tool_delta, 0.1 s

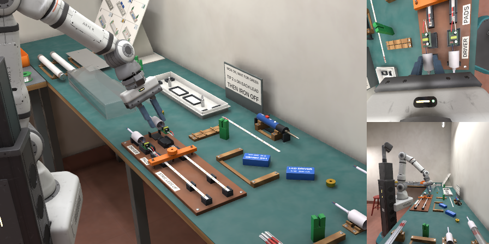R -135 695 1463, 39 91 -15, -84 29 -46, 26. Base. Camera 761, -4 43 90, 100 8 0

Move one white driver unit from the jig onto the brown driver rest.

R504449496498500499474 B500500500
